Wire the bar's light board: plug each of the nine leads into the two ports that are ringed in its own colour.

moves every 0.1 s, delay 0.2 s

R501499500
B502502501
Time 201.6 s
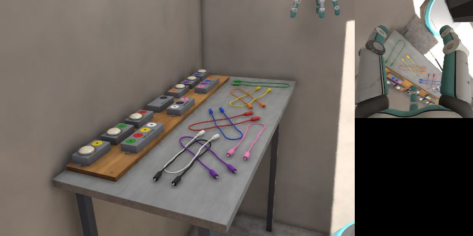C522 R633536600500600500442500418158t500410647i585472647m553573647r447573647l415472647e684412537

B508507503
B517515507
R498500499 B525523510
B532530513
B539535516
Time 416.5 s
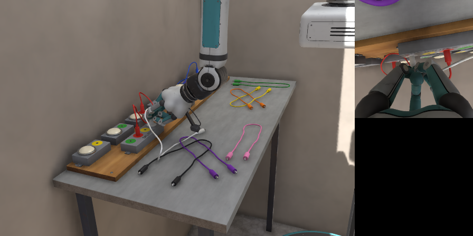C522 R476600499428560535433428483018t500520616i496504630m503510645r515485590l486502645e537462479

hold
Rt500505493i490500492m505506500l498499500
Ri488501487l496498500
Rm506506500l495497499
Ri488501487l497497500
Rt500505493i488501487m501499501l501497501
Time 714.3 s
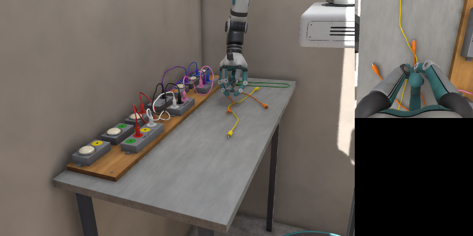C522 R547601556488590459465535587024t500522614i495504631m510513647r515483585l484495646e574448555

Rt500502497
hold
R500499499
hold
Rt500502498i490501489
hold
Rt500502498
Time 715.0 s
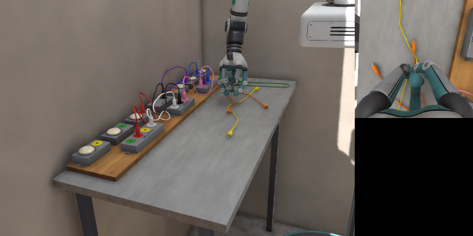C522 R547601556488591459465534587024t500521615i494504630m510513647r515483585l484495646e574448554

Rt500487518i511494510m505507499l492497499
Rt500479522i511494508m505507500l492497500
Rt500488507i510495506m505507500l492497500
Rt500487506i510497503m506508500l490497501
Rt500487505i511498503m506508500l490497501
Rt500487504i511497503m505507500
Rt500487503i512497503
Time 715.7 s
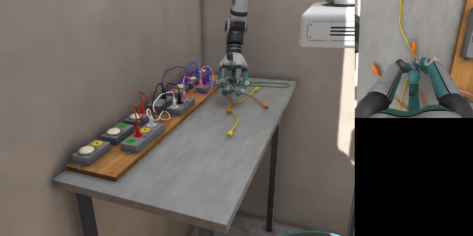C522 R547601556488591459465534587019t500506628i508496640m515521646r512483593l475492646e574448554

Rt500487503i512496503
Rt500481507i513496503
Rt500477511i511497502
hold
Rt500490505
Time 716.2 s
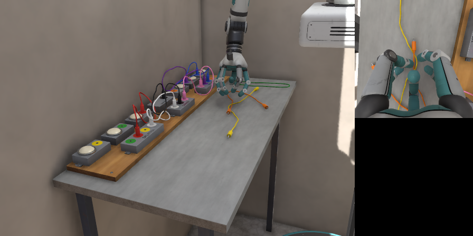C522 R547601556488591459465534587032t500483637i526491645m520528646r512483593l468489647e574448554

hold
Rt500510503
Rt500515500
Rt500525491
Rt500530481
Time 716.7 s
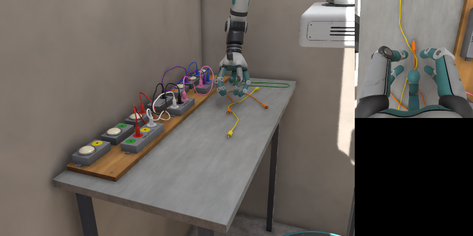C522 R547601556488591459465534587042t500468647i533490646m520528646r512483593l467489647e574448554

Rt500527481
Rt500521482
Rt500518484
Rt500516484
Rt500516483
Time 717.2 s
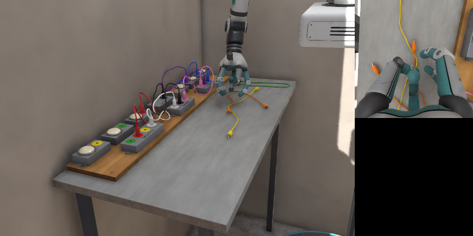C522 R547601556488591459465534587026t500507627i533490646m520528646r513483593l467489647e574448554

Rt500516481
Rt500516480
Rt500516479
hold
Rt500505496i492502501m495493501l508503501
Rt500511479i488504498
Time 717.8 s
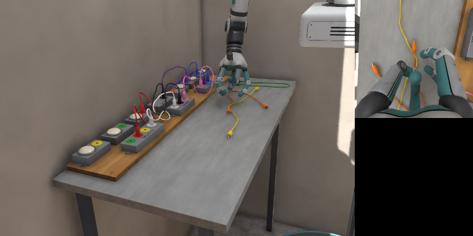C522 R547601556488591459465534587030t500516622i533490646m520528646r513486593l467489647e574448554

Ri483505493m495493501l508503501
Ri483505492m495493500l509503499
Ri484505491m494492500l510503499
Rt500510483i485505490m495493499
Ri486505489l505501499
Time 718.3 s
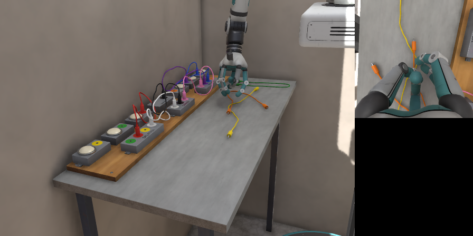C522 R547601556488591459465534587025t500518617i514495640m514519648r514486592l478493648e574448554

Ri487504488
Ri488504487
Ri488504487
Ri488503487
Ri488503487
Ri488503487
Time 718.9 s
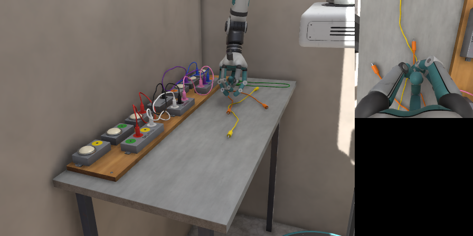C522 R547601556488591459465534587021t500519616i500501630m510513647r514486590l484495647e574448554

R500500498500501500500
R499501494500502501500
R498504488501502501500
R496508481501503501500
R494511476501502501500
R494512476
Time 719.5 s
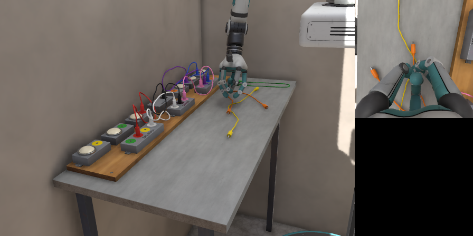C522 R546603553486591460467534588021t500519615i500501630m510513647r514486590l484495647e573448554

R495513478500498500500
R495515481499496499500
R496514487498496499500i488502487
R499512493i488503487
R501509498
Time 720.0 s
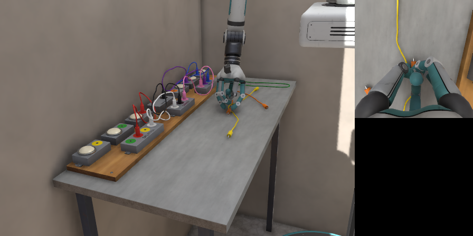C522 R542610541488591460465534587021t500519616i499502629m510513647r514486589l484495647e566453551

R501507500
R501505500
Rm498502500l499502500
Rm496504501l498505501
Rm495506502l496507502
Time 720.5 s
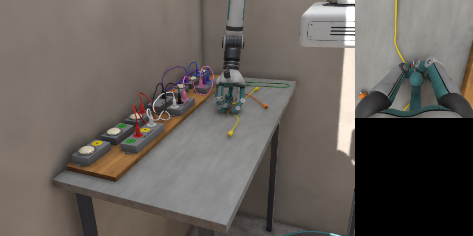C522 R542614541488590459465535587021t500520614i499502629m511511646r514486589l486492646e564457552

Rm494508503l495509502
Rm493510502l494511501
Rt500506493i489501493m488490492l513509492
Rt500506493m487488490l515509490
Rm491490492l513508491
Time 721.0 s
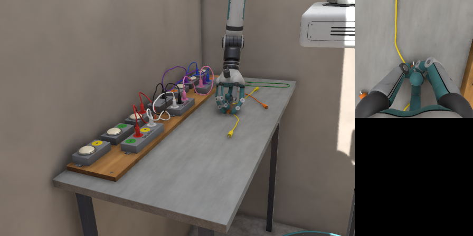C522 R542613541488590459465535587020t500520614i499503630m509512647r514486589l485495647e564457552

Ri488502490m491493494l510510493
hold
Ri488503489m491494494
Rt500506491
hold
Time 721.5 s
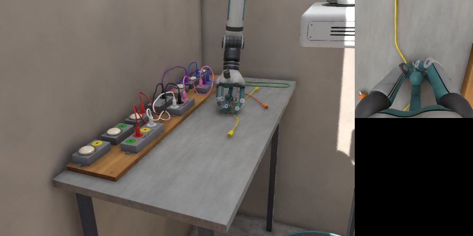C522 R542614541488590459465535587018t500519616i498502631m506509645r515485590l488494645e563457552

hold
hold
hold
R501500499
R501496499
R505488499501497501500
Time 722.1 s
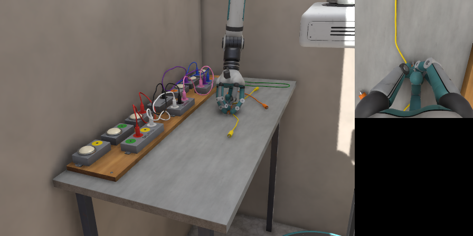C522 R542614541488590459465535587018t500520615i498503631m506509645r515486590l488494645e563457552

R512480499502493501500
R520479500502486501500
R526484500502480501500
R528491499501476501500
R528498499500476500500
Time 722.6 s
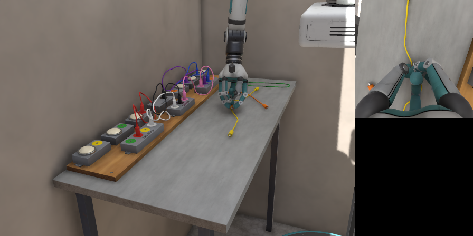C522 R547607540492591460455532583019t500519617i497503631m506511645r515485590l487497645e566450550

R527510499499480498500
R524520499498485497500
R515518499498491498500
R506511500
R502505500
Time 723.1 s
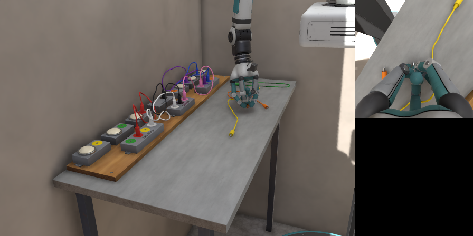C522 R561609540508591459428534561019t500520616i498503632m506511645r515485590l487497645e568452552

R501503499
hold
hold
R501500500
hold
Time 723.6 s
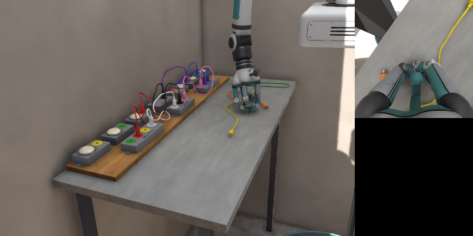C522 R562613540510590458426535558019t500519616i497503631m506511645r515485590l487497645e567456554

hold
hold
Rt500506491i487502486m504506500l493498500
Rt500506491m505507500l492497500
Rt500506492m505507500l492497500
Rm503503500l496498500
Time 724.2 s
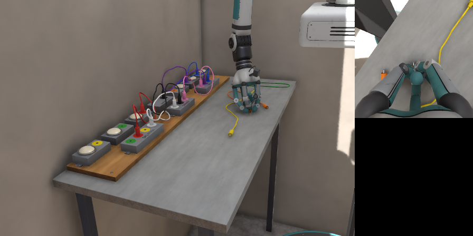C522 R562613540510590458426535558021t500519616i497503631m507513645r515485590l485496645e567456554

Ri487502486m500498501l502500501
Rm499496501l504501501
Rm499496501l505501501
Rm499497501
hold
